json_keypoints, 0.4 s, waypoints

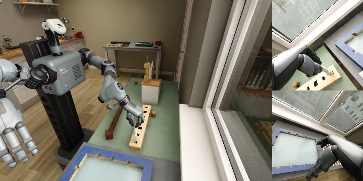R 471 -547 382, 0 0 -100, 91 -42 0, 96, tips 17 -13 122, 29 106 123, 6 107 125, -18 107 121. L 673 -179 173, 0 -1 -100, -100 -9 0, 6, tips 17 -34 123, 24 -55 125, 6 -57 125, -13 -41 62. Base. Camera 872 -682 703, -30 81 -50, 94 34 -2
{"right": {"points": [470.9, -547.0, 502.4, 418.9, -522.1, 382.2, 524.0, -571.2, 382.5], "thumb": [16.9, -12.8, 121.9], "index": [29.1, 106.0, 123.5], "middle": [5.6, 107.0, 124.6], "ring": [-18.0, 106.9, 121.1]}, "left": {"points": [673.2, -178.3, 293.1, 660.2, -180.3, 173.2, 685.8, -177.9, 173.1], "thumb": [17.3, -33.7, 123.3], "index": [24.2, -55.0, 124.7], "middle": [5.6, -56.7, 124.6], "ring": [-13.3, -40.7, 61.6]}, "base": [0.0, 0.0, 0.000]}

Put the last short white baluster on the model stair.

{"right": {"points": [470.7, -546.5, 502.7, 418.7, -521.7, 382.5, 523.8, -570.8, 382.9], "thumb": [16.8, -12.7, 121.9], "index": [29.1, 105.9, 123.5], "ring": [-18.0, 106.8, 121.1]}, "left": {"points": [677.9, -125.3, 346.8, 667.6, -127.1, 226.9, 687.5, -125.2, 226.8], "thumb": [17.3, -38.7, 121.3], "index": [24.2, -52.1, 122.8], "middle": [5.6, -53.0, 122.6], "ring": [-13.3, -41.7, 58.0]}, "base": [-0.1, 0.0, 0.000]}
